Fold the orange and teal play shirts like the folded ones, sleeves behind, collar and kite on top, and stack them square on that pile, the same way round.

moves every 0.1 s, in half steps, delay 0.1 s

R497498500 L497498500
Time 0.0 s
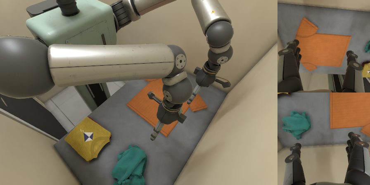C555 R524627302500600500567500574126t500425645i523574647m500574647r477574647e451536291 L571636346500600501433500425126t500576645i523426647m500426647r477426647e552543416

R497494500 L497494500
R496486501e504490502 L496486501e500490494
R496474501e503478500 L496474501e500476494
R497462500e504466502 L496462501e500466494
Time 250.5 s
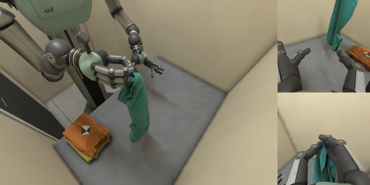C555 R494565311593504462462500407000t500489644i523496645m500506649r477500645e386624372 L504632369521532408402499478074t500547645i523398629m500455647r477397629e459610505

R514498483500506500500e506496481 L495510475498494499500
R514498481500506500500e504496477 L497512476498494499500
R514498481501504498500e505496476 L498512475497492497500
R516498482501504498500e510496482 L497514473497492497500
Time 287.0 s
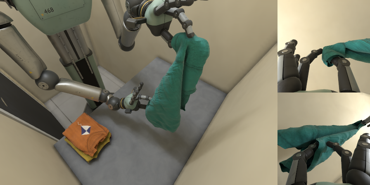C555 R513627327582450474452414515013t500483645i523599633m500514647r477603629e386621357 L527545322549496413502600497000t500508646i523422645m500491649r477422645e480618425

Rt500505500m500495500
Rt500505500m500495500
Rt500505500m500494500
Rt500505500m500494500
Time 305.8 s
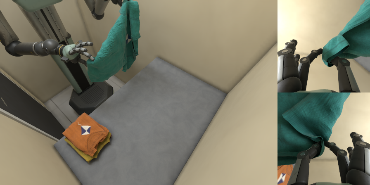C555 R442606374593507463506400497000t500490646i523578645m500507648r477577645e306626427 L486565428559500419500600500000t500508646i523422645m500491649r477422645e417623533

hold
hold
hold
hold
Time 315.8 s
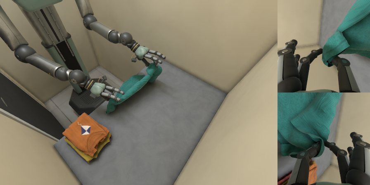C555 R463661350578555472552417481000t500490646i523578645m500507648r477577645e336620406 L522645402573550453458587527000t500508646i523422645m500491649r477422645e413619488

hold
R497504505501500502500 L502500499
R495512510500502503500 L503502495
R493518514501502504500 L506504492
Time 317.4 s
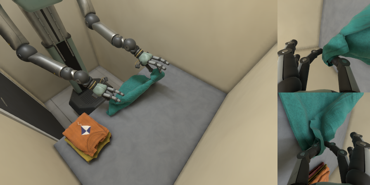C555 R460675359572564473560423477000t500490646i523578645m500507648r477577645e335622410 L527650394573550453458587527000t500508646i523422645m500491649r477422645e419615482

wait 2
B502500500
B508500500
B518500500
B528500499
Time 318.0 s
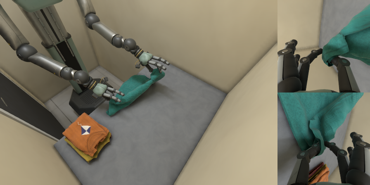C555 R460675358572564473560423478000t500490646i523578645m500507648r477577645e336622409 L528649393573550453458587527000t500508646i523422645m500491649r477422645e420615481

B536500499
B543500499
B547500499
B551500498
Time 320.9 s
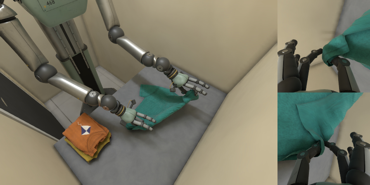C555 R503675317572564472560423477000t500490646i523578645m500507648r477577645e379622369 L571650351573550453458587527000t500508646i523422645m500491649r477422645e464615440

R491498508 L491498508 B505500500
R488498511 L490498509 B507500500
R485498513 L487498512 B509500500
R482500516 L482498516 B510500500
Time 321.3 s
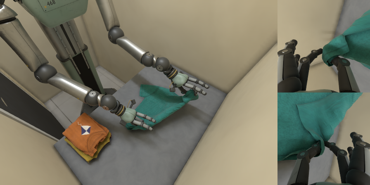C555 R503675317572564472560423477000t500490646i523578645m500507648r477577645e379622369 L571650351573550453458587528000t500508646i523422645m500491649r477422645e464616440

R483498517 L479500519 B512500500
R479498521 L479496521 B514500500
R478498520 L479498521 B515500500
R478500520 L478500520 B515500500
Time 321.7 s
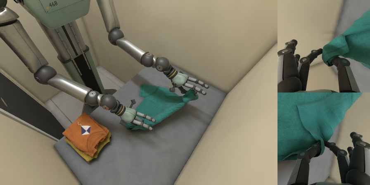C555 R503675317572564472560423477000t500490646i523578645m500507648r477577645e378624368 L571650351573550453458587527000t500508646i523422645m500491649r477422645e463619440

R475498523 L475498523 B515500500
R475498523 L475498523 B515500500
R475496523 L475498523 B516500500
R476498524 L476498521 B516500500
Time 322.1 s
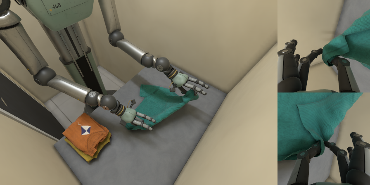C555 R503675317572564472560423477000t500490646i523578645m500507648r477577645e377625366 L571650351573550453458587527000t500508646i523422645m500491649r477422645e463621440

R480500520 L480500520 B514500500
R480500520 L480498520 B513500500
R479498519 L479498519 B512500500
R481498517 L481498517 B511500500
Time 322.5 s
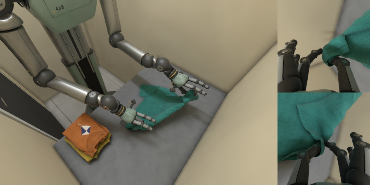C555 R503675317572564472560423477000t500490646i523578645m500507648r477577645e377626365 L571650351573550453458587528000t500508646i523422645m500491649r477422645e463623440

R485498513 L485498513 B509500500
R490498509 L488498511 B507500500
R493498507 L493498507 B505500500
L494498505 B503500500
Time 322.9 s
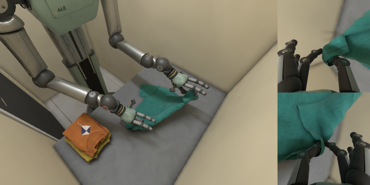C555 R503675317572564472560423477000t500490646i523578645m500507648r477577645e376626364 L571650351573550453458587527000t500508646i523422645m500491649r477422645e463624440

hold
hold
hold
R499498501
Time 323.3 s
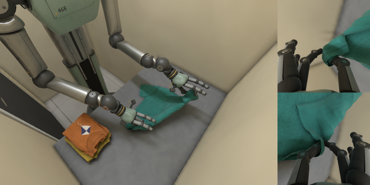C555 R503675317572564472560423477000t500490646i523578645m500507648r477577645e376626364 L571650351573550453458587527000t500508646i523422645m500491649r477422645e463624440

hold
hold
hold
R501502499501500501500 L499500501
R504506496 L500502500
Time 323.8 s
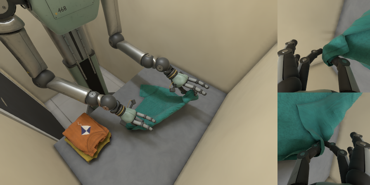C555 R503675317571564472560423477000t500490646i523578645m500507648r477577645e376626364 L571650351573550453458587527000t500508646i523422645m500491649r477422645e463624440

R506510492501502504500 L501506499501502501500
R506512492503502506500 L501506499
R508512491503500506500 L501506499
R508512491503500506500 L500506497
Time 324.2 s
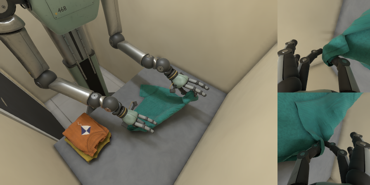C555 R504678315569567473562426475000t500490646i523578645m500507648r477577645e380626362 L571652351572551452458586528000t500508646i523422645m500491649r477422645e464624439

R508512491503502506500 L500506497501502501500
R506514492501502507500 L500506497
R508514491 L501506499
R508514491501502504500 L501508499500502503500
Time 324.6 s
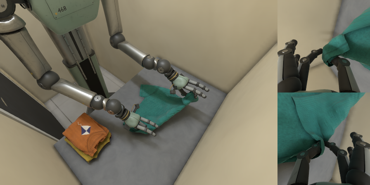C555 R506681312566570473565429474000t500490646i523578645m500507648r477577645e384625361 L571654350571552452457586529000t500508646i523422645m500491649r477422645e465624439

R508512491503502506500 L501506499
R508510491503500506500 L500506500
R506510492503500506500 L500506500
R503508495 L500504500
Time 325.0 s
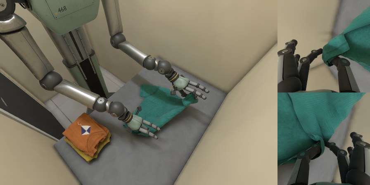C555 R508685310563573474568432472000t500490646i523578645m500507648r477577645e388625359 L572655349570553452457585530000t500508646i523422645m500491649r477422645e466623438

R501504499 L500500500
R499500501
R499498501
hold
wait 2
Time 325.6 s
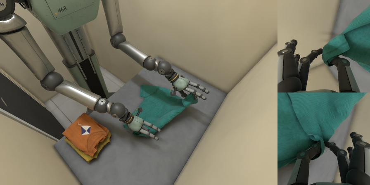C555 R509686309562574474568433472000t500490646i523578645m500507648r477577645e390624358 L572656349570553452457585530000t500508646i523422645m500491649r477422645e466623438

R493496501501502501500
R487492501t500513493i500504498m500480488r500505498
R483488502503504500500t500497497i500515492m500500495r500511494
R480486502503506500500t500484499i500518489m500517498r500517490
R480486502504506499500t500480499i500517489m500520499r500520487
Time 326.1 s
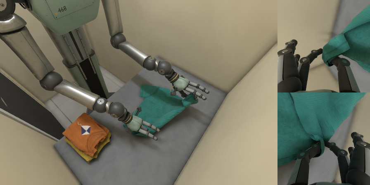C555 R507684310561575474568434469000t500490645i523583643m500508647r477581643e388625359 L572656349570553452457585530000t500508646i523422645m500491649r477422645e466623438

R481484503504506499500t500482500i500513490m500520501r500516489
R481482503506506500500t500490500m500510501
R480482502506506500500t500496500m500503500
R480484505506506500500t500499500
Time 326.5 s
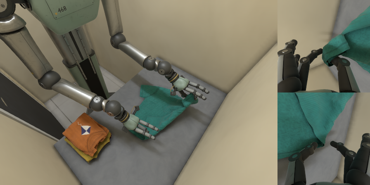C555 R502681310560576474566435464037t500472645i523601631m500527647r477601630e385625361 L572656349570553452457585530000t500508646i523422645m500491649r477422645e466623438

R483482505506506497500
R486482505504506499500
R484482506506506500500
R488482505
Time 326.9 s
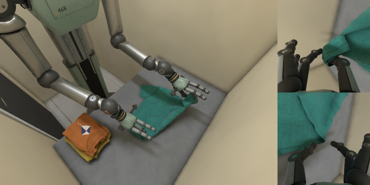C555 R499678310559576474564436458038t500471645i523602629m500527646r477602629e382626364 L572656349570553452457585530000t500508646i523422645m500491649r477422645e466623438

R490486504503504500500
R493492504
hold
hold
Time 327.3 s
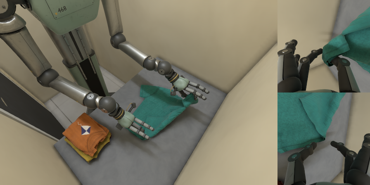C555 R497675311558577475563437455038t500471645i523602629m500527646r477602629e381626366 L572656349570553452457585530000t500508646i523422645m500491649r477422645e466623438

hold
R500490508507506499500
R501482516513514499500
R500478518516518499500
